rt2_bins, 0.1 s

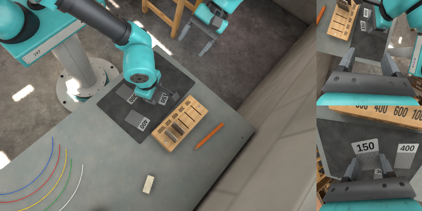R 677 6 64, 18 17 -97, 32 -94 -11, 50. L 693 159 216, -7 -61 -79, -98 -11 17, 68. Camera 840 -216 680, -18 30 -94, 75 66 7

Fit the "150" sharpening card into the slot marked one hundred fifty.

0 127 127 132 132 121 139 146 128 122 125 125 126 120 71
